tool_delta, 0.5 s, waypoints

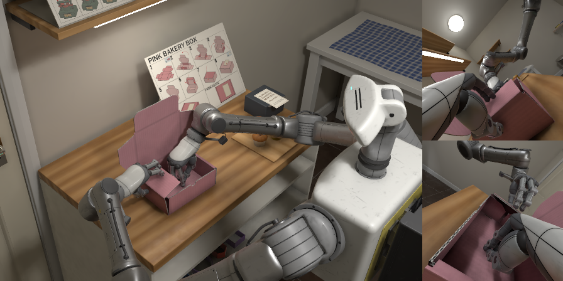R -59 1163 1238, -5 100 -5, -73 -7 -68, 0, tips 18 46 129, 28 55 136, 7 52 134, -11 44 65. L -148 1096 1152, 32 73 61, -53 67 -53, 57, tips 13 -19 135, 24 -92 137, 6 -92 135, -11 -45 60. Base. Camera 2040, 2 62 78, 100 -3 0

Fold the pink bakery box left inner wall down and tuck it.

R499497512502500500500t500500501i502507501m500501500r500500500 L505497525478500505504t499506499i502500498m500503500r500501511
